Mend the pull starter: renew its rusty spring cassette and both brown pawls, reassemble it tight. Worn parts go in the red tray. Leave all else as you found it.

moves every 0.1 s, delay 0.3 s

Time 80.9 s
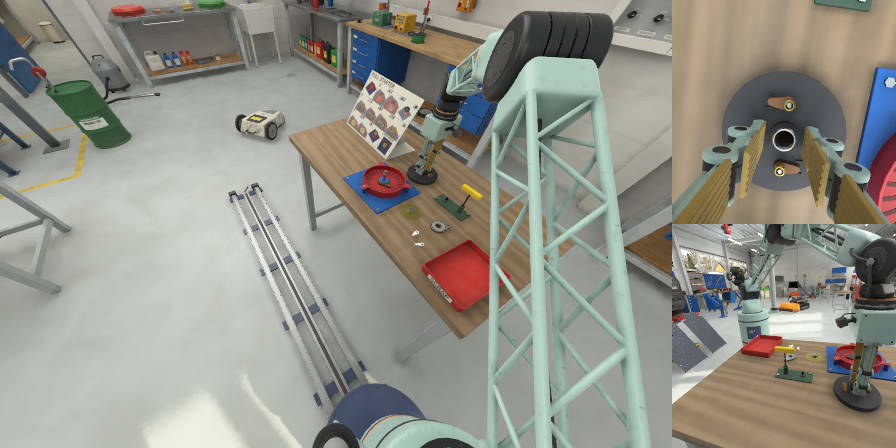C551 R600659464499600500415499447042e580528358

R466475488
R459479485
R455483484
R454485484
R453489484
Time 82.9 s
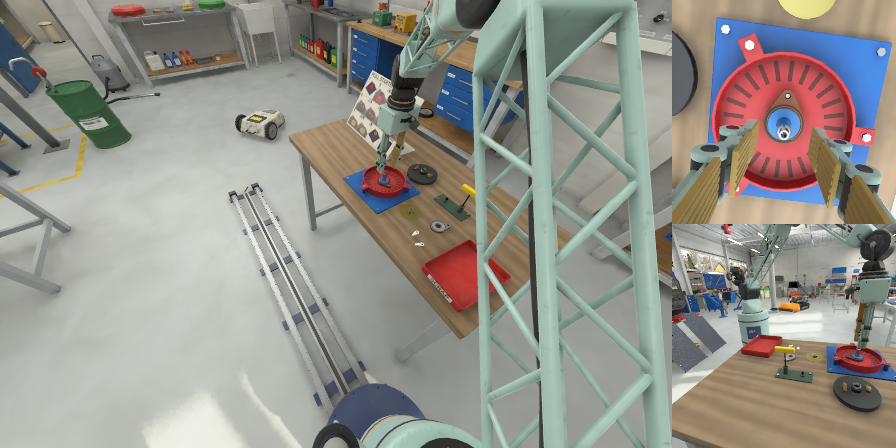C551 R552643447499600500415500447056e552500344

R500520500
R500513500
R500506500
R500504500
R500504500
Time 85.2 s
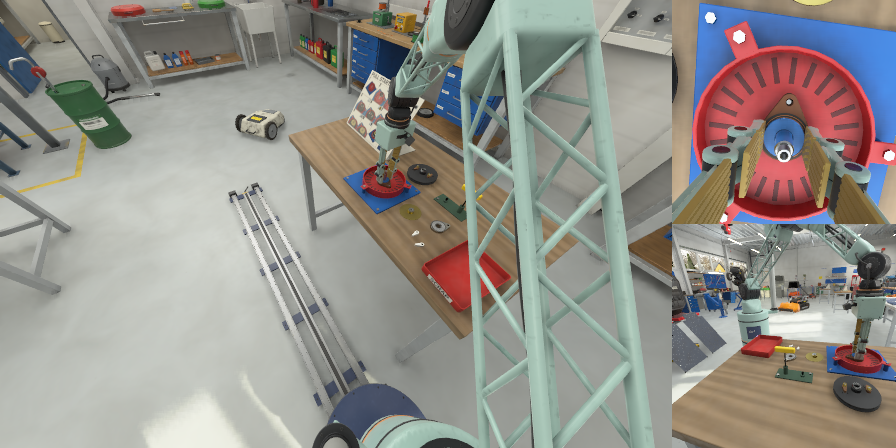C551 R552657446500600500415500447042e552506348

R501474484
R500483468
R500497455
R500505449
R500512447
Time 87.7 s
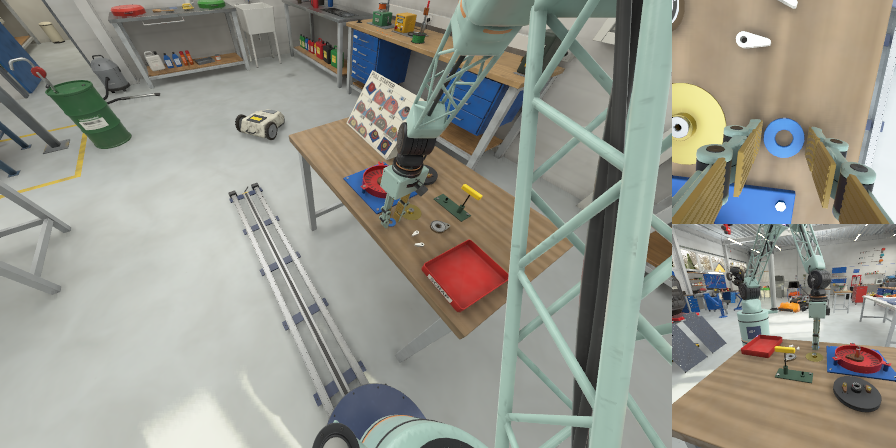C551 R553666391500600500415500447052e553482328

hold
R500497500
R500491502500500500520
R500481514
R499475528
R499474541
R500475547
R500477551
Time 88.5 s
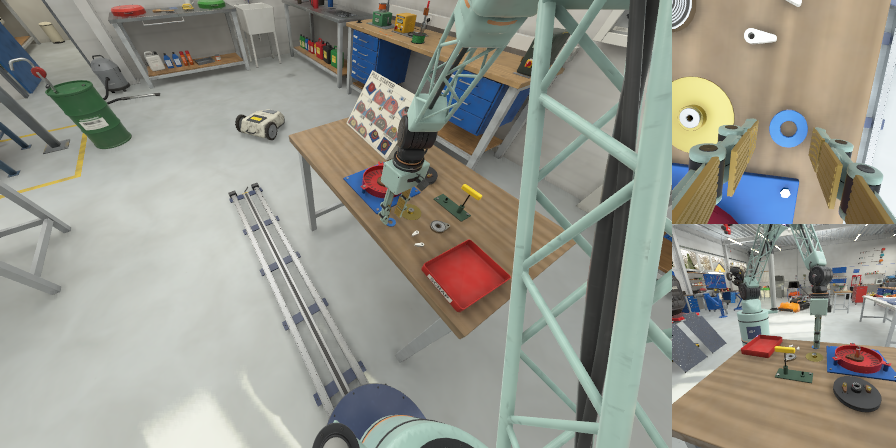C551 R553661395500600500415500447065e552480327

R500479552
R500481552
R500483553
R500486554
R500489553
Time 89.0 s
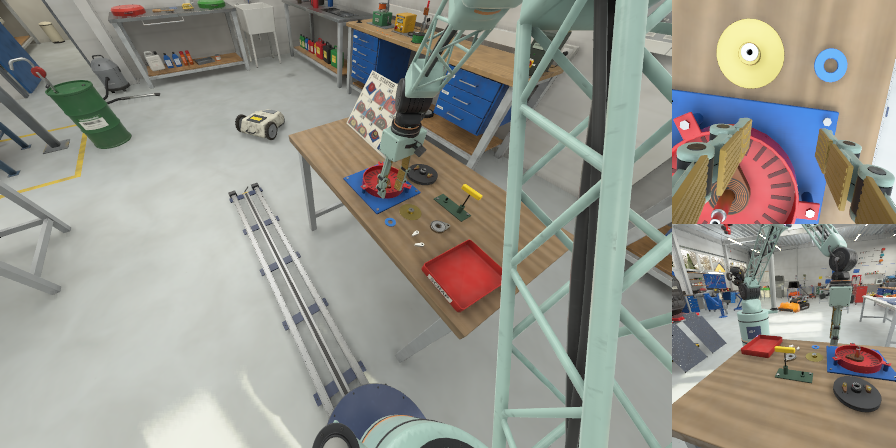C551 R552648419500600499415499447072e552484331

R500497543
R500503531
R500505516
hold
hold
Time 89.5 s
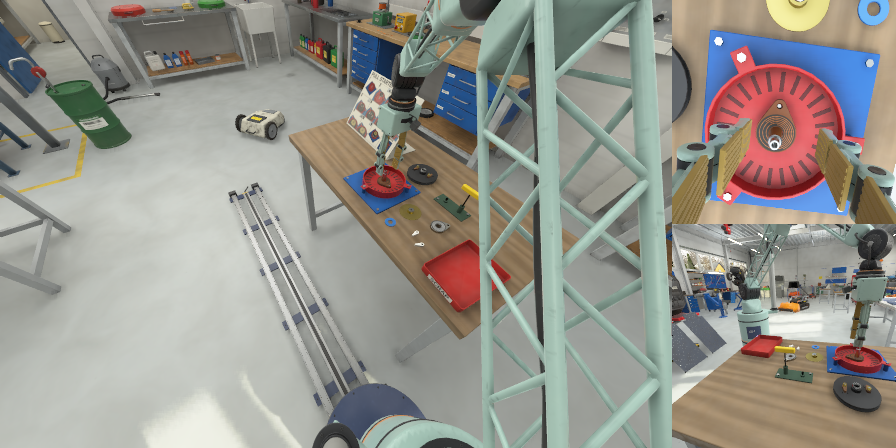C551 R552643444500600498415499447072e552498342

hold
R500514500
R500527500
R500536501
R500531500
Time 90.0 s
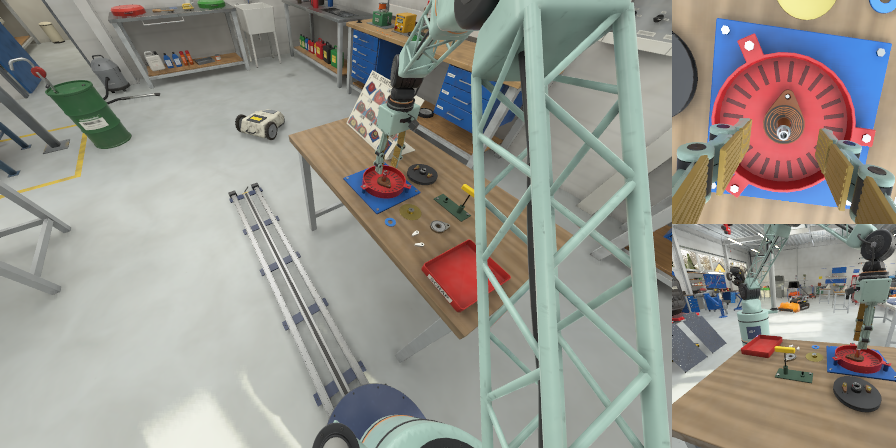C551 R552644447500600500415500447072e552500344

R500523500
R500515500
R500507500
R500505500
R500504500
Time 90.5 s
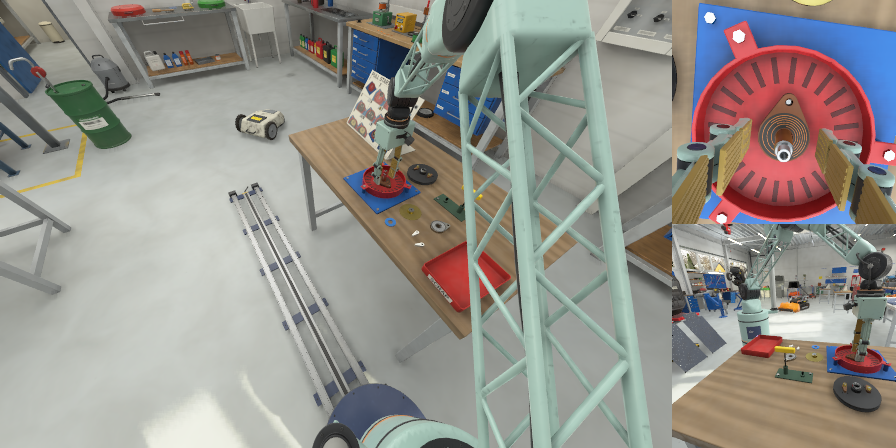C551 R552659446500600499415500447072e552507349

R500503500
R500502500
hold
R500500500500500500460
R500500500500500500460
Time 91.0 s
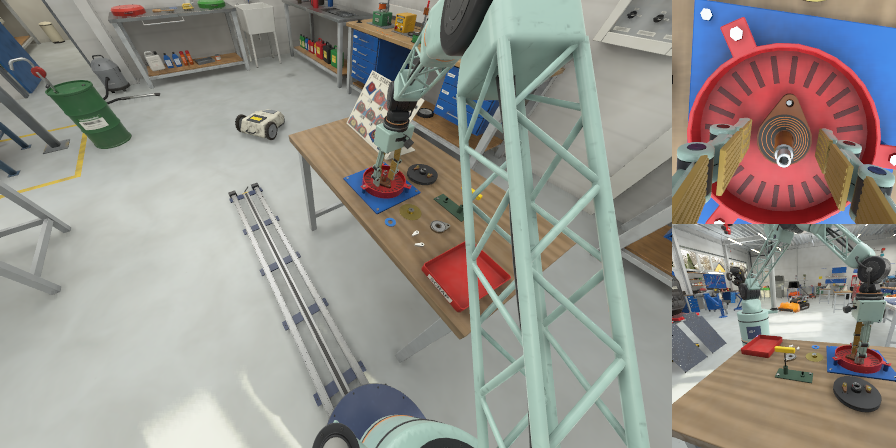C551 R552661447500600500415500447072e552508350

R500500500500500500460
R500500500500500500460
R500500500500500500460
R500500500500500500490
R500500500500500500490
R500500500500500500490
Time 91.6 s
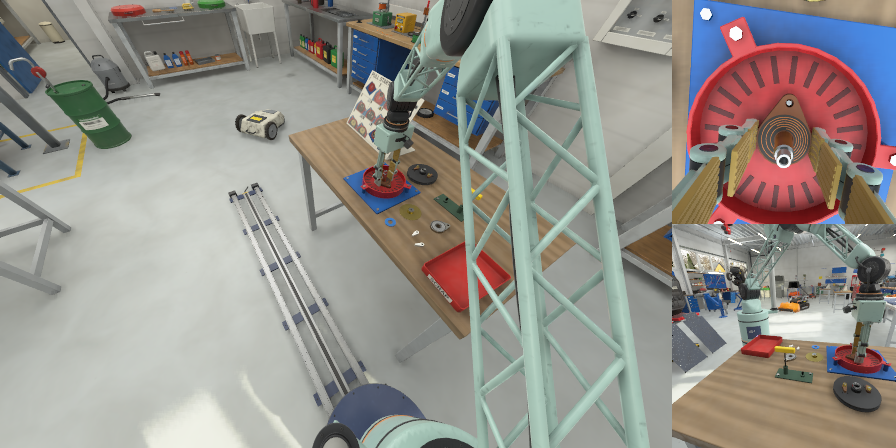C551 R552661447500600500415500447057e552509350

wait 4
R500495500
R500489500
R500481500
R500475500
R500466500
R501461498
R506467485499497500500
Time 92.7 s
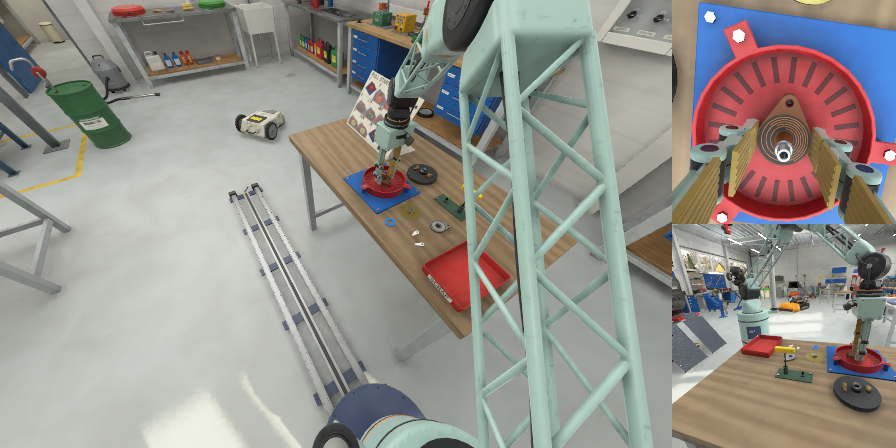C551 R552656447500600500415500447056e552505348

R512478471499494500500
R516488458499491501500
R518494452499491501500
R519498450498491500500
R520500450498491499500
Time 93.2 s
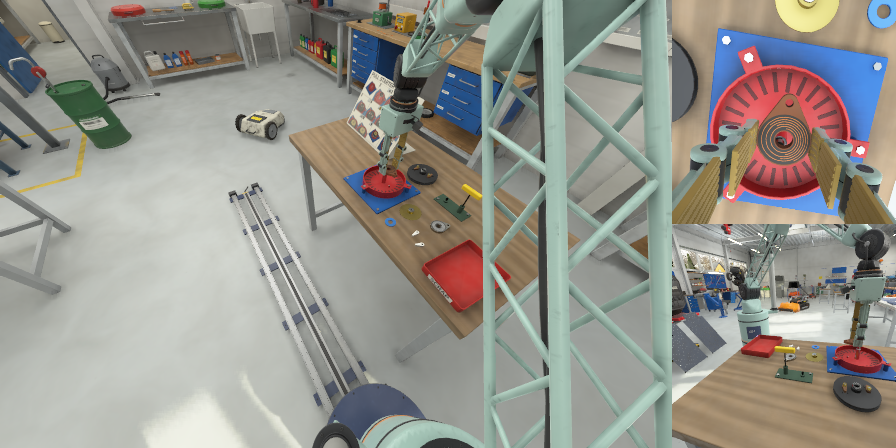C551 R555641439500600501418501442056e554491337

R520502450497490499500
R519503450498490500500
R519504451498490500500
R519504450497491500500
R520504450497491499500
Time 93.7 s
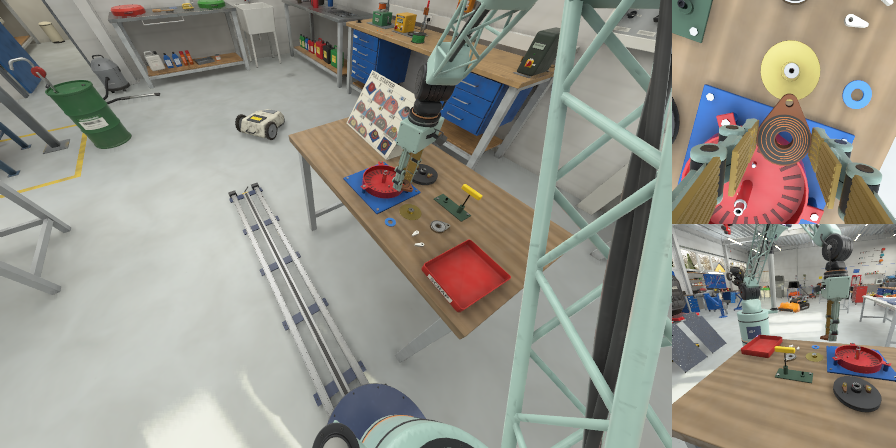C551 R565641413500600502430501429056e560476322

R520505450497490499500
R519505451498490499500
R520506451498491500500
R519506451498491500500
R519506451498490499500
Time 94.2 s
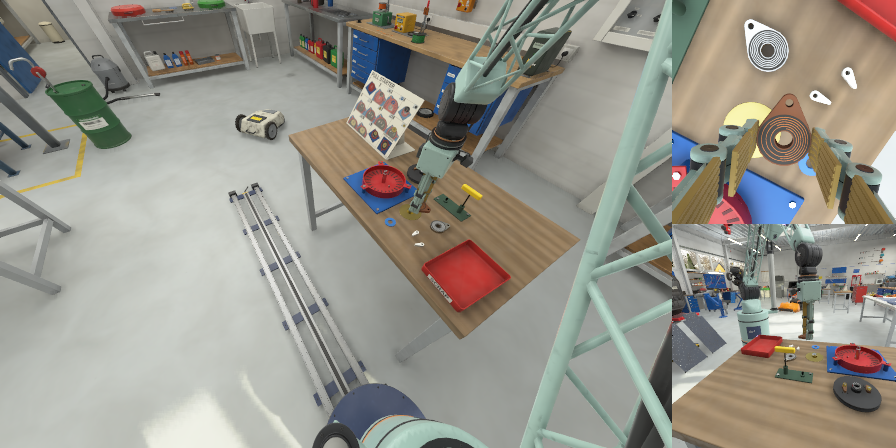C551 R575643390499600501442501419056e565469313

R519507451498490499500
R519508451498491499500
R520508450498491499500
R519508451498491499500
R519509451498491499500
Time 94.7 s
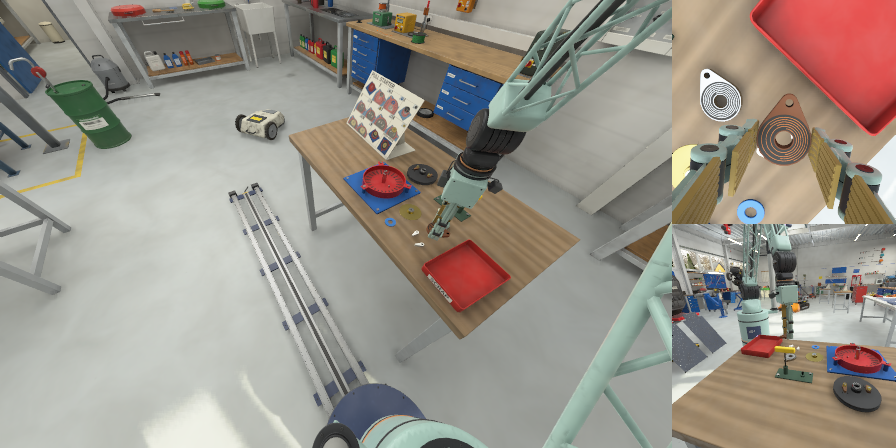C551 R585647364499600501457501410056e572462302

R518509453498491499500
R515509461498492499500
R511508473498494499500
R505505486
hold
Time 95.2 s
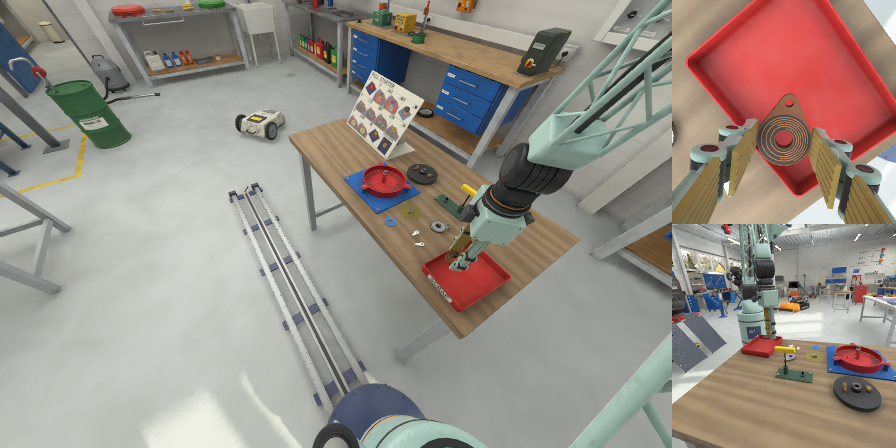C551 R595651339499600501473501404056e580458294

R500500500
hold
hold
hold
R501503504
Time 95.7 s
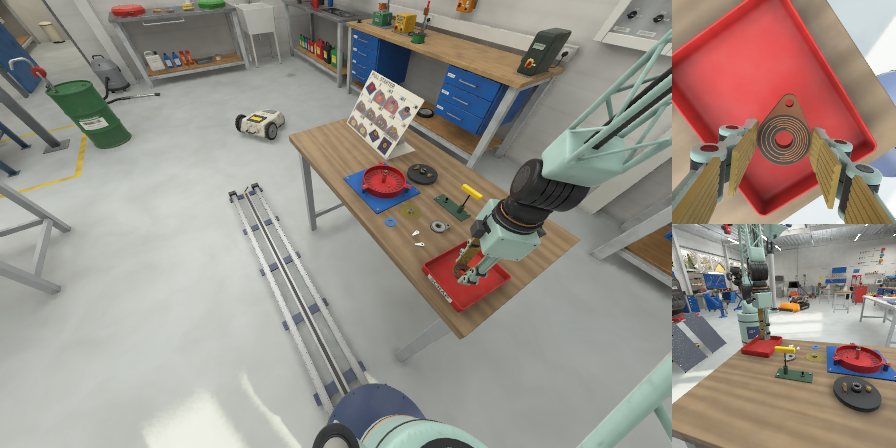C551 R598653331500600500478500402056e583458293

R502506506
R503509506
R502509504
R501512503501500500500
R500516501
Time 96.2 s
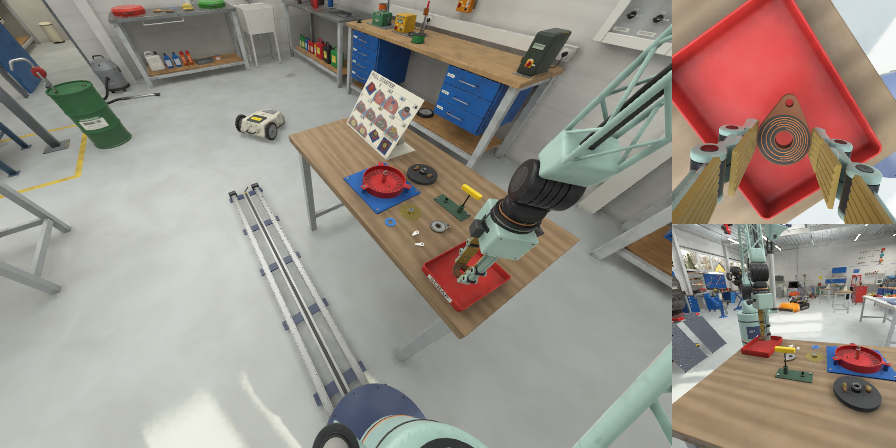C551 R599655332500600499478499402056e584460295

R500515500
R500511500
R500508499
R500506500
hold
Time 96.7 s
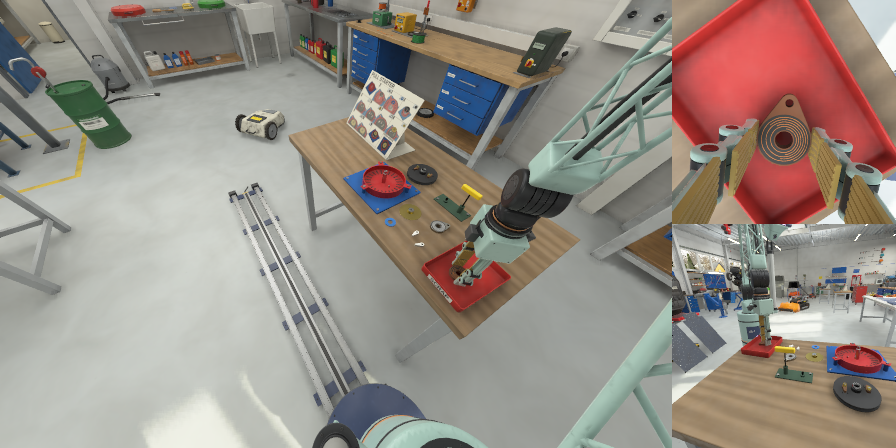C551 R599662334500600500478500402056e587464301

hold
hold
R500500500500500500511
hold
hold
hold
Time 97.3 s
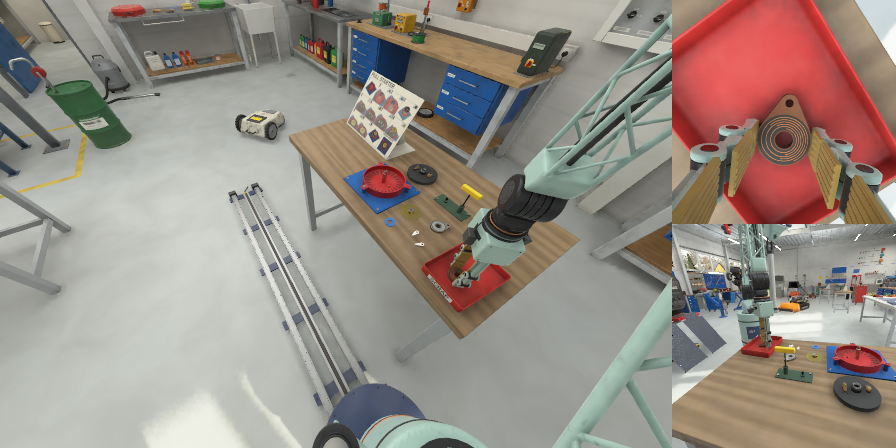C551 R599664334500600500478500402056e587466304

hold
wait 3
R500495500
R500489499
R500480499
R500476503500500500504
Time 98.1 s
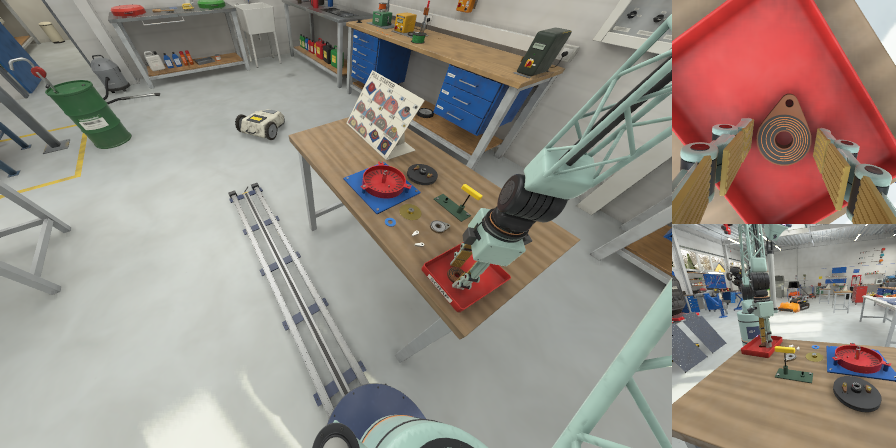C551 R599664334500600500478500402068e587466304

R500476514500497500500
R500481528499494500500
R500488540499492500500
R499495548500491501500
R499500550500491501500
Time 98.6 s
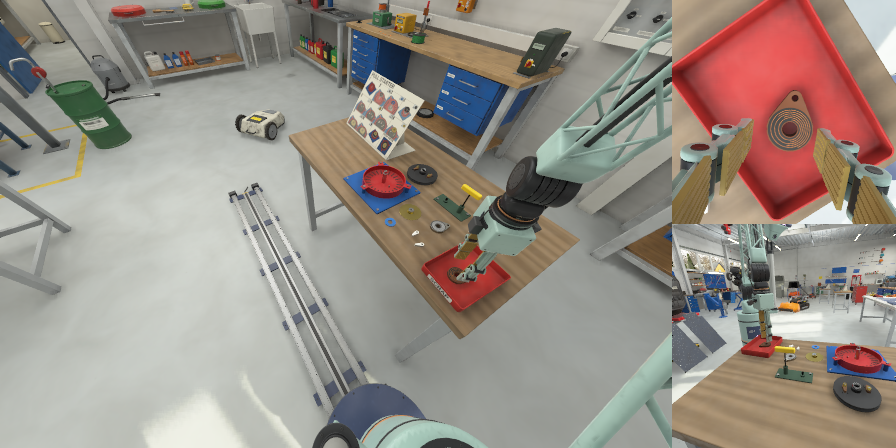C551 R599654337500600501481501402071e584460296

R500504550500491500500
R499506550501491500500
R499508549502492500500
R500511549502492500500
R499514546502491500500
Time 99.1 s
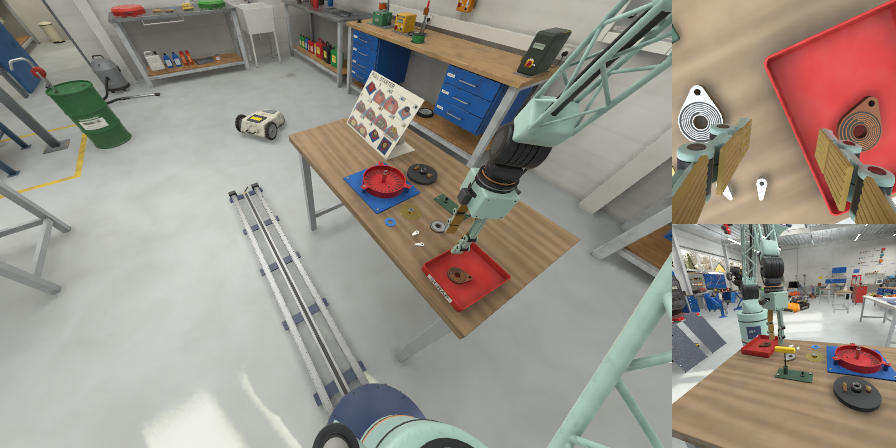C551 R599652361500600498497498400072e581465304

R500517536503493500500
R500516523503495500500
R500510511
hold
hold
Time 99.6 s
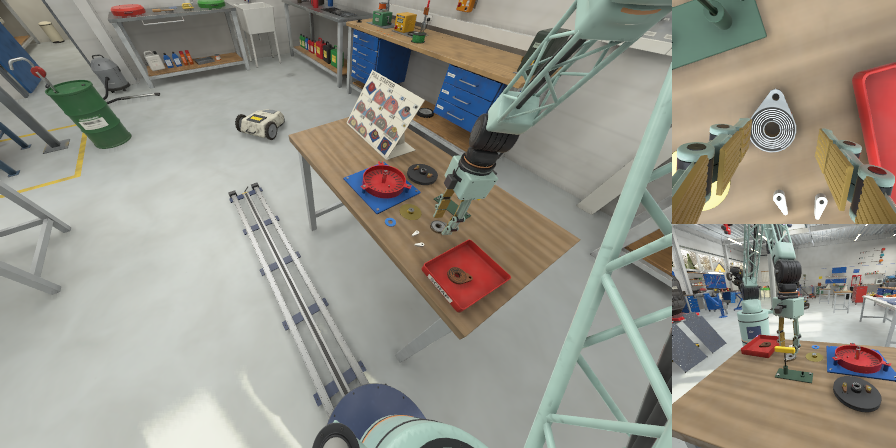C551 R598658383500600498510498401072e581476319

R500499500
hold
hold
R500504501
R499507502
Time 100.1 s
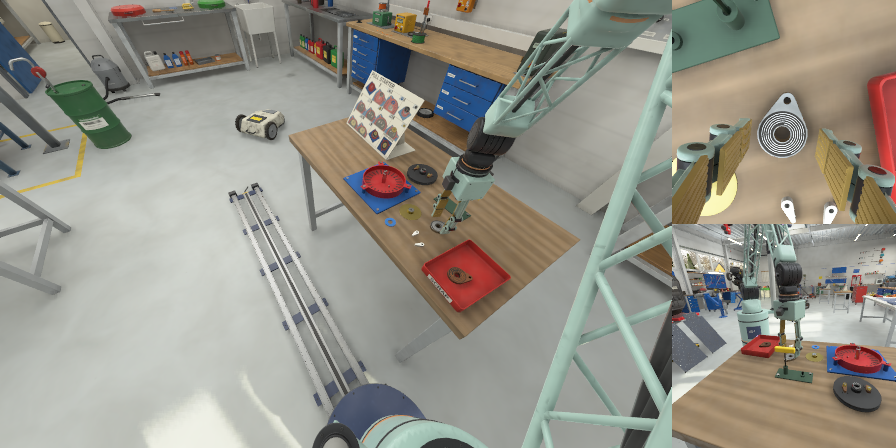C551 R598660385500600500512500401072e581478321

R499510501
R500509500
R500508500
R500506500
R500504500
R500503500
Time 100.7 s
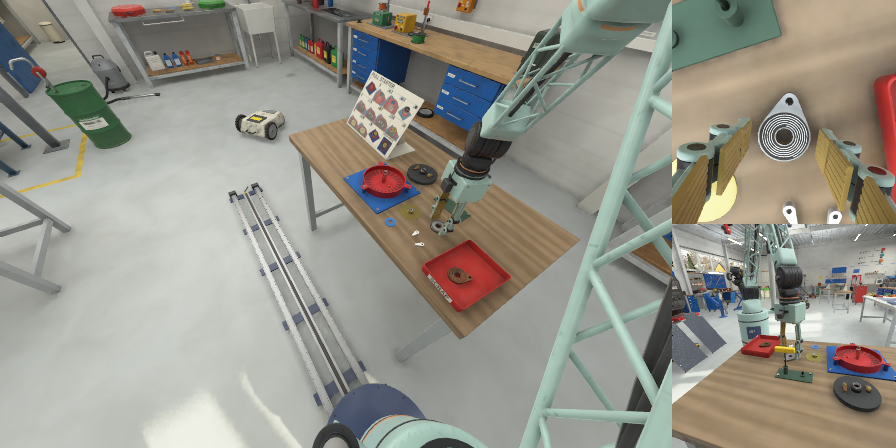C551 R598663385500600500512500401072e581480323

hold
hold
R500499500500500500460
R500500500500500500460
R500500500500500500460
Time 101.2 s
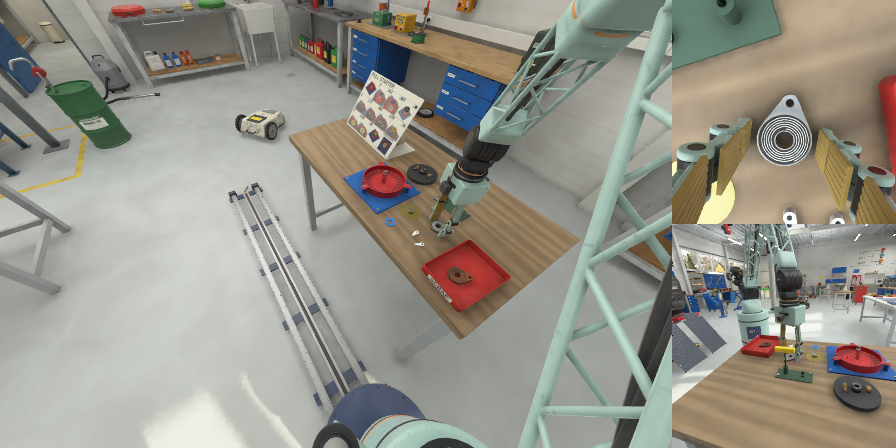C551 R598666385500600500512500401072e582482324

R500500500500500500460
R500500500500500500490
R500500500500500500490
R500500500500500500490
hold
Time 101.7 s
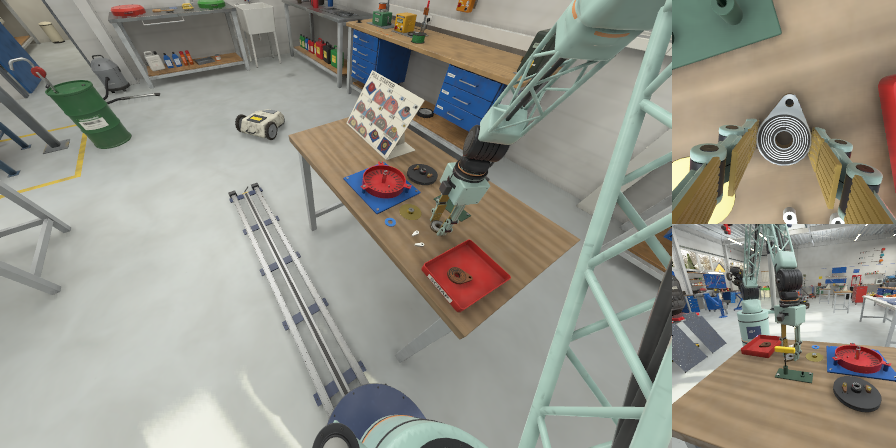C551 R598666385500600500512500401057e582481324

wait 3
R500498500
R499494502500501500500
R492485511500508500500
R484477522500514500500
R476474532499518500500
R473476537500520500500
R471480540500521500500
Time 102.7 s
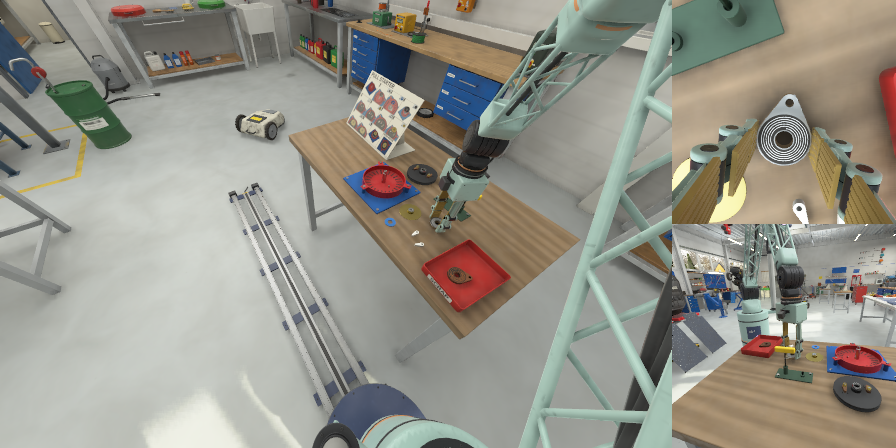C551 R596662388500600500504500400056e580480323

R470482541501521500500
R470484542501521501500
R469485542502521501500
R469486542502520501500
R469487542502520500500
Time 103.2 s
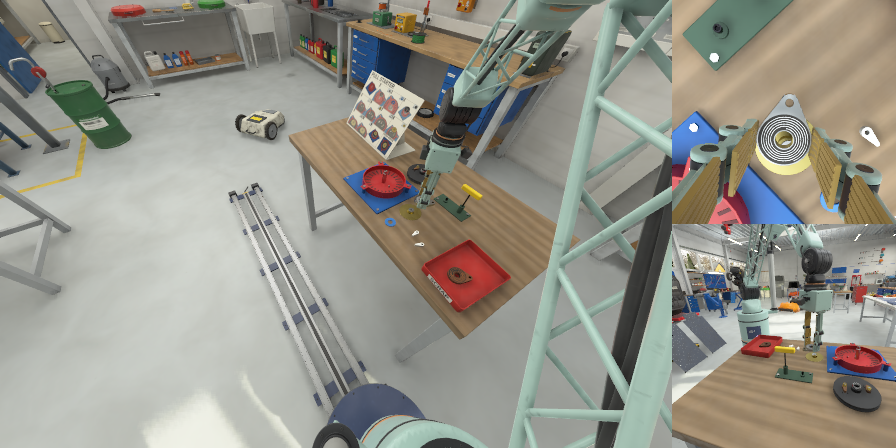C551 R581650408501600498467499405056e569481326

R469489542501521500500
R469490543501521501500
R469492543502521501500
R470494542502520501500
R475500533502516500500
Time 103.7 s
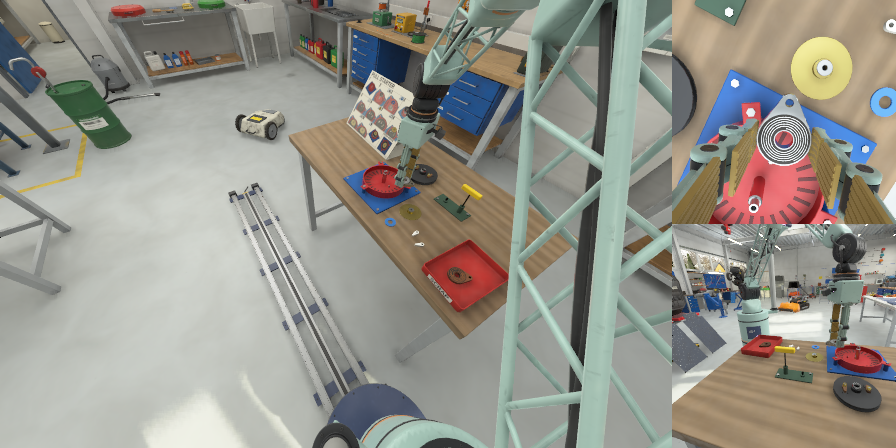C551 R564643429501600498434499425056e560488334

R483505524502512500500
R491506512
R498502504502502501500
hold
hold
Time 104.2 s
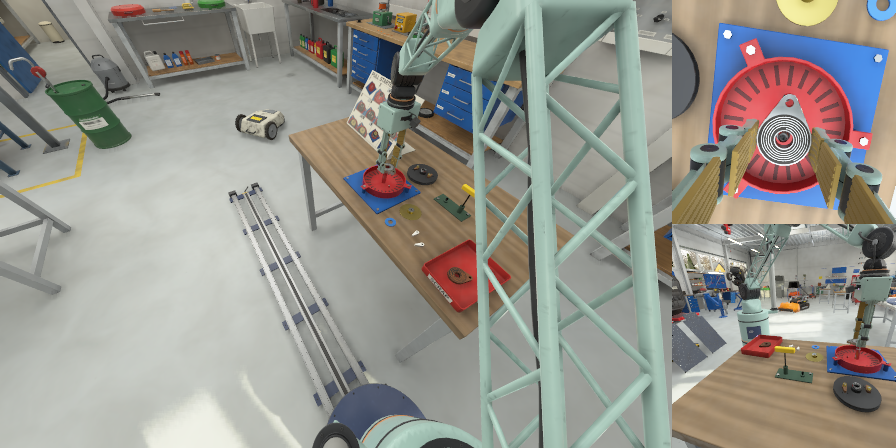C551 R552642446501600498415500447056e552500344

hold
hold
R500503499
R500507499500499500500
R500514499
R500519500
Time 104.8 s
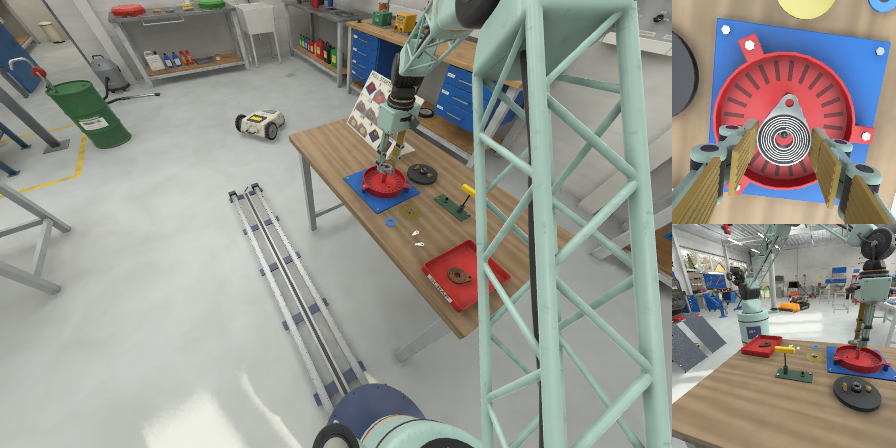C551 R552643447500600500415500448056e552500344

R500522500
R500522500
R500521499
R500521499
R500515499
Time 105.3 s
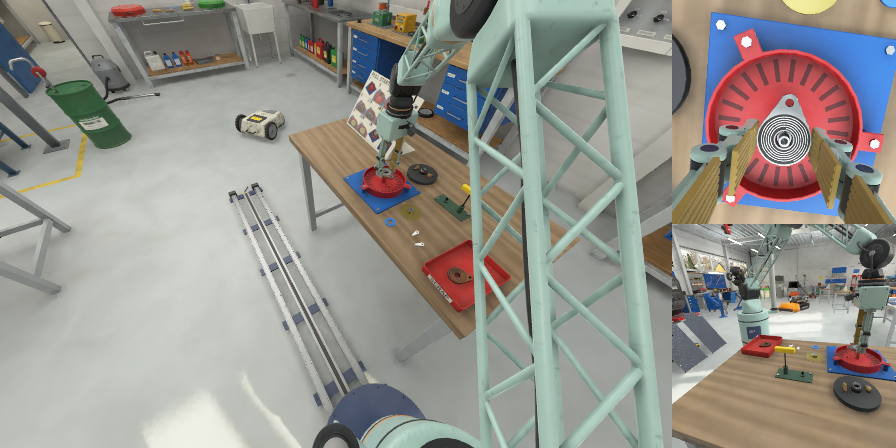C551 R552650446500600500415500447056e552503346

R500511500
R500508500
R500506500
hold
hold
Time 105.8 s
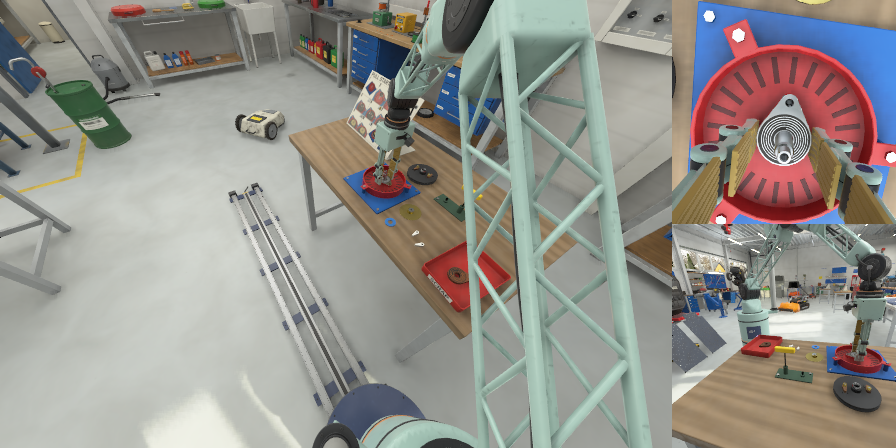C551 R552660447500600500415500447056e552508350

hold
R500500500500500500511
hold
hold
hold
hold
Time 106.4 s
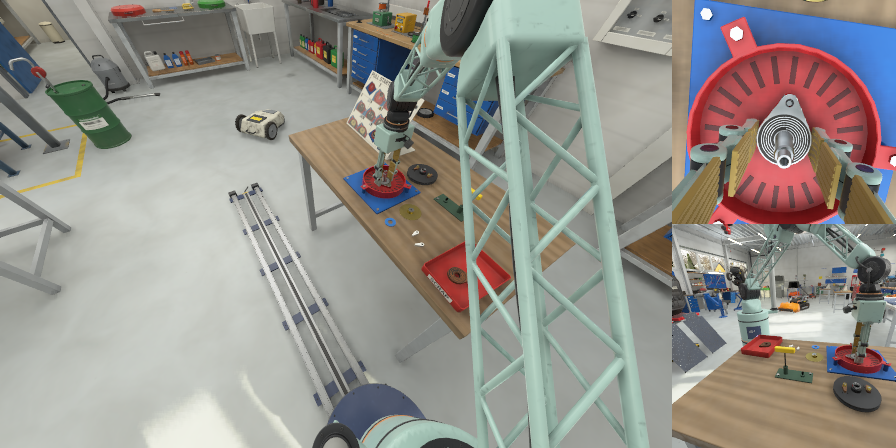C551 R552661447500600500415500447056e552509350

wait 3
R500495500
R500489499
R500481499
R500476500
R500468501
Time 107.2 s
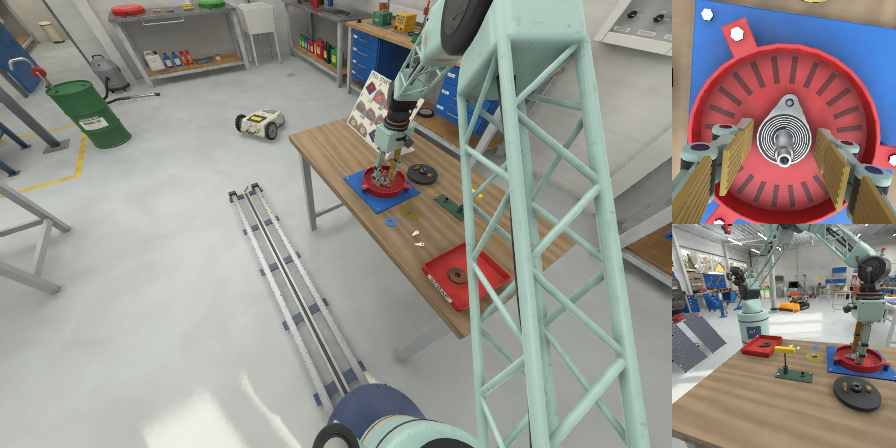C551 R552660446500600500415500447068e552508350

R500463498500500500488
R500469484
R500480469
R500496456
R500507450
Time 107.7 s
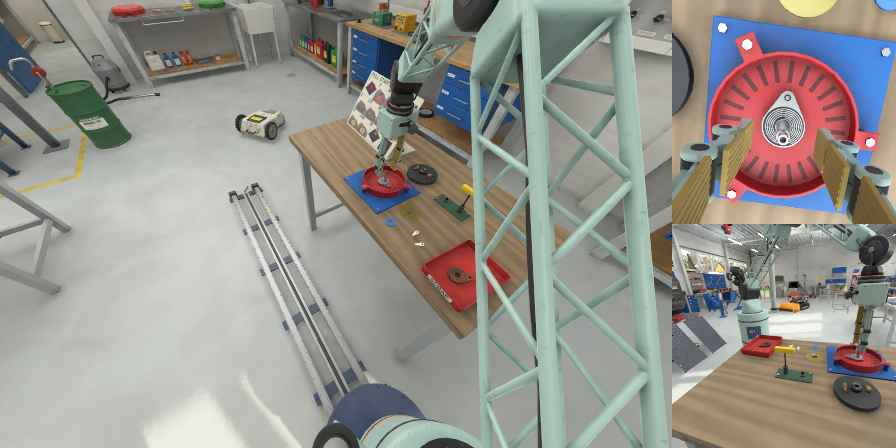C551 R552645445500600501415500447067e552501345

R500515447
R501517448
R501518449
R500521449
R500522450
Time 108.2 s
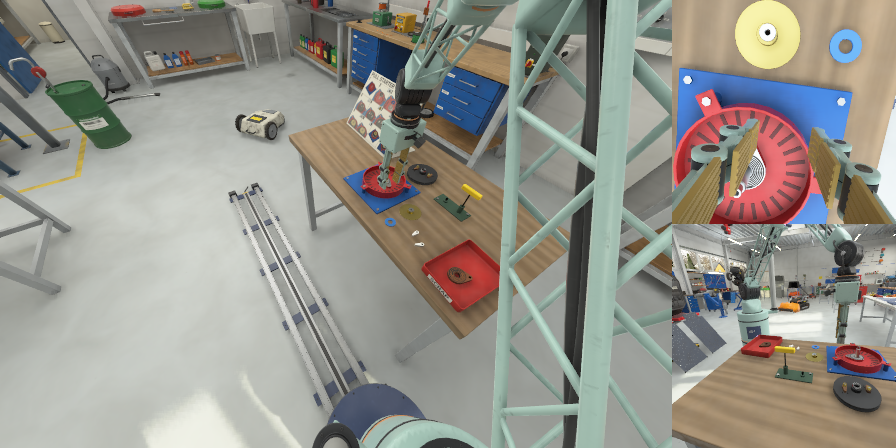C551 R552646422500600502415501447056e552485332

R500523452
R500521462
R500516474
R500509487
R500503495
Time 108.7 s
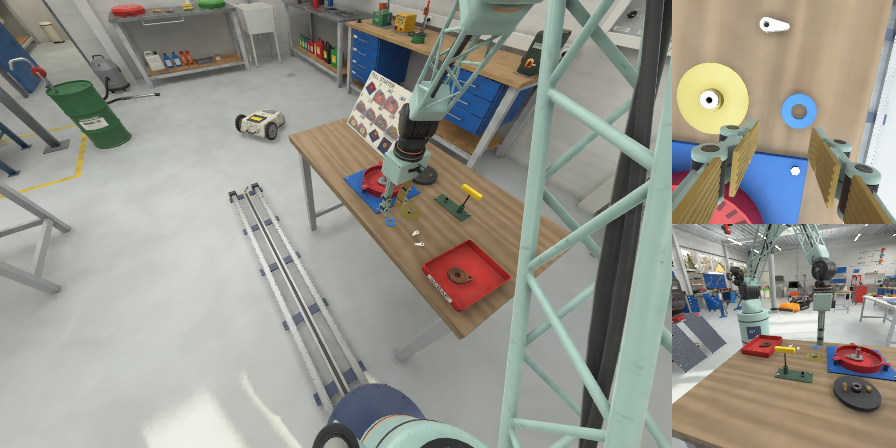C551 R553657396500600502415501447056e552478325

hold
hold
hold
hold
R500505500
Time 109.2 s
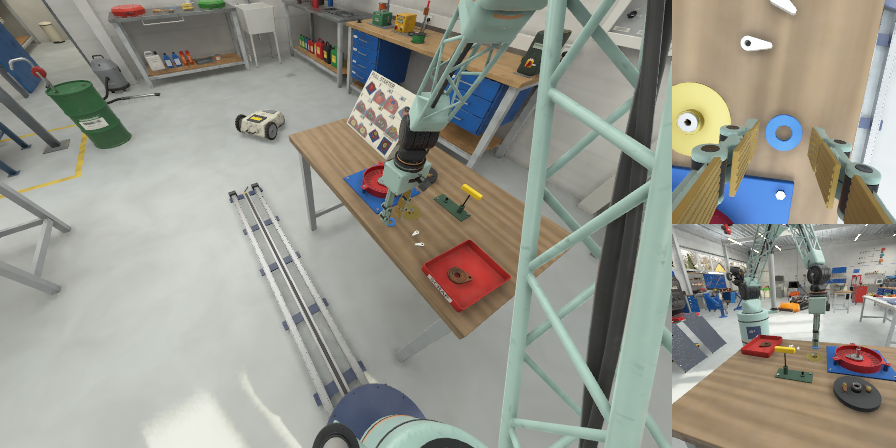C551 R553661391500600500415500447056e552478324

R500510500
R500512500
R500509500
R500506500
R500505500
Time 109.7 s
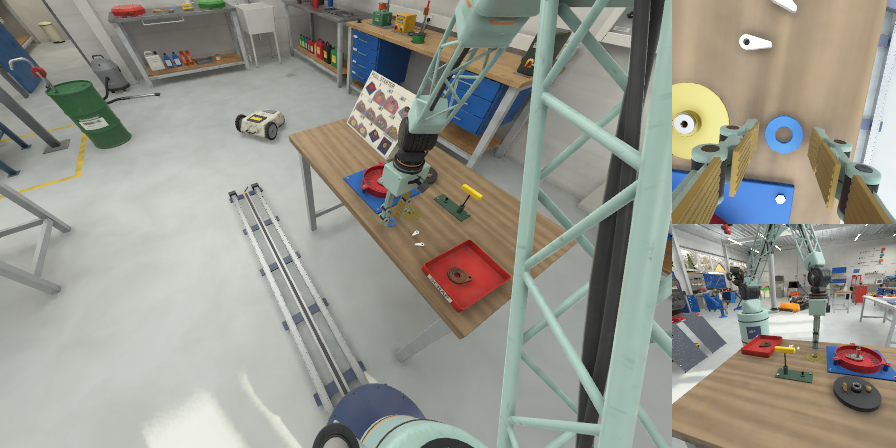C551 R553663391500600500415500447056e552479326

R500503500
R500502500
hold
R500501500500500500460
R500501500500500500490
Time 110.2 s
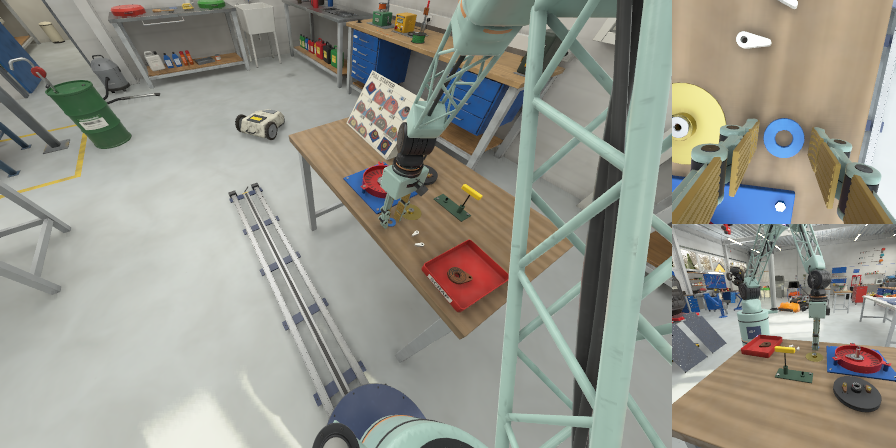C551 R553666391500600500415500447056e553482328

R500501500500500500490
R500501500500500500460
R500501500500500500490
R500501500500500500490
R500501500500500500490
R500501500500500500490
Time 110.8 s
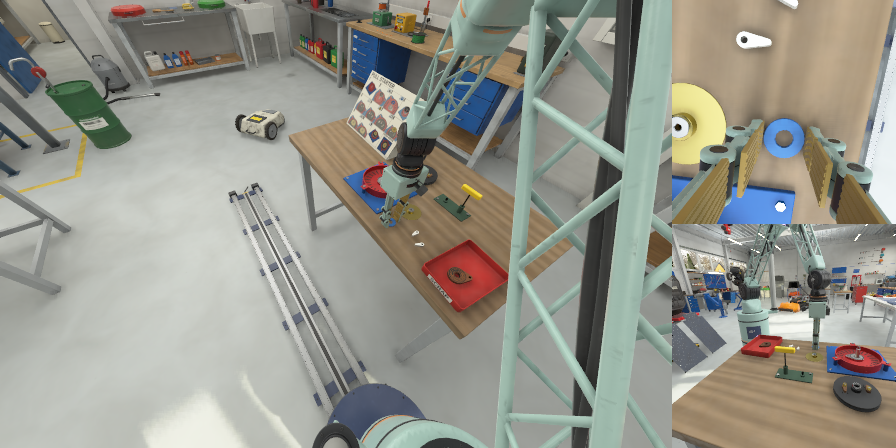C551 R553666391500600500415500447043e552481328

R500501500500500500490
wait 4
R500499500
R500494502
R500483512
R500472525
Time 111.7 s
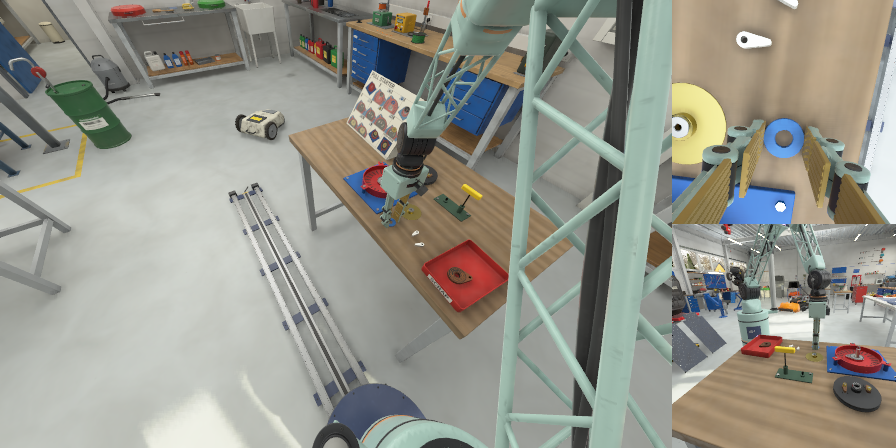C551 R553666391500600500415500447042e553481328

R500470538
R500473547
R500477552
R499478553
R499480554
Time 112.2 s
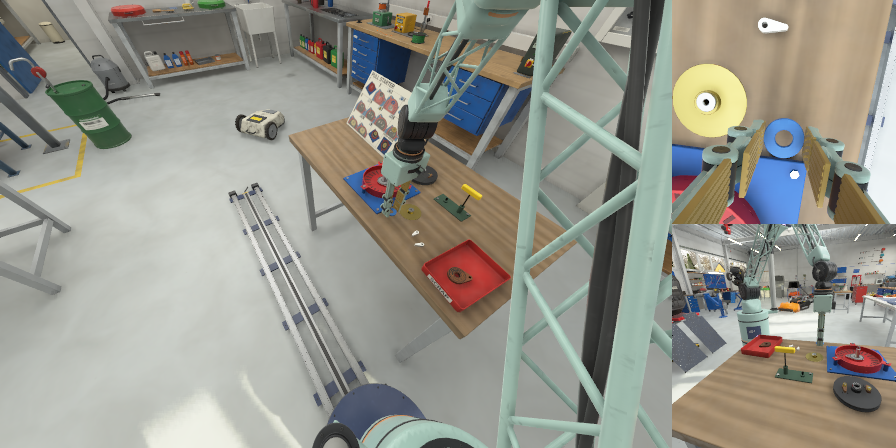C551 R553656400500600500415500447042e552480327

R500482554
R500486555
R500490554
R500498544
R500505531
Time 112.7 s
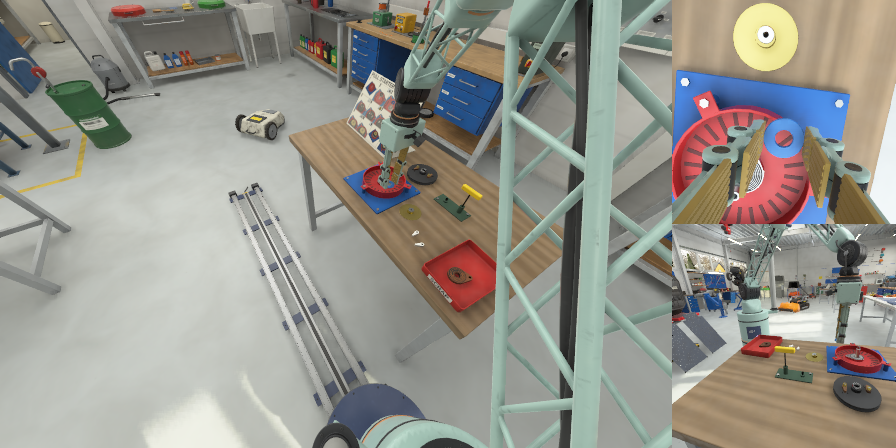C551 R552645427500600498415499447042e552488335

R500505516
hold
hold
hold
R501501500
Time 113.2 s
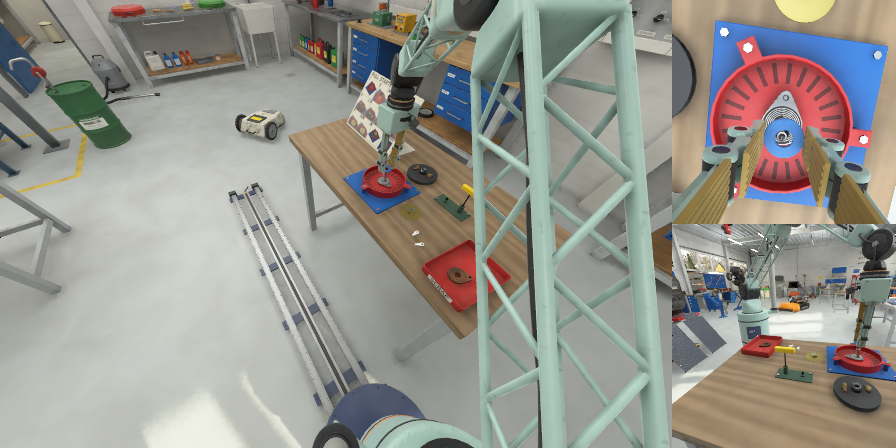C551 R552643446500600498415499447042e552501345

R502504500
R501512500
R500521500
R500526500
R500524499
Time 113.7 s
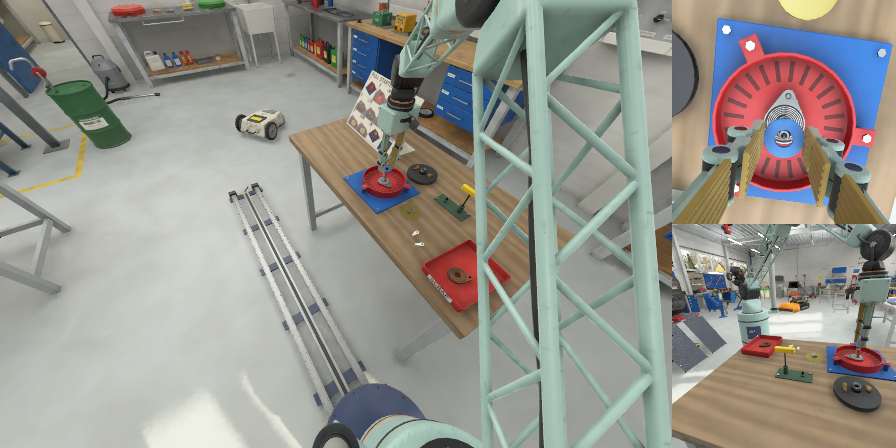C551 R552644446500600500415500447042e552500344

R501520499
R501514499
R501508500
R501506500
R501504499
